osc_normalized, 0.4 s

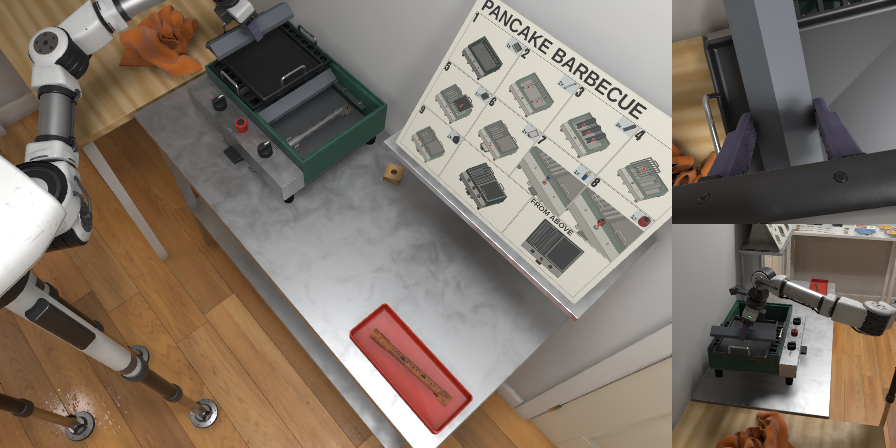R 897 77 210, 33 -7 -94, -24 -97 -1, 54. Base. Camera 158 -706 1133, 39 27 -88, 58 -82 0

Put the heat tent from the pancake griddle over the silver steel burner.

[-0.039, -0.175, 0.112, 0.000, 0.000, 0.000, 0.20, 0.000, 0.000, 0.000]
